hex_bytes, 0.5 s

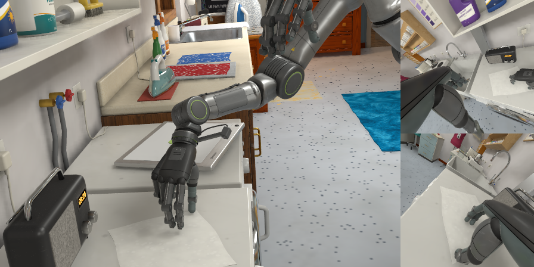R -83 540 1036, -3 99 -10, -35 -10 -93, 73, tips 19 11 148, 28 102 149, 7 102 149, -12 48 79, -25 46 71. L 157 140 916, 0 100 0, 76 0 65, 114, tips 18 13 147, 25 -124 148, 5 -124 149, -15 -125 145, -33 -123 122. Camera 563, -3 32 95, 100 8 0

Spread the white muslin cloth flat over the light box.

5CA53B7B48108325C05247FA7F2800800800800800800800800800800800800800800800800800800800000800800800800800800800800800800800800800800800
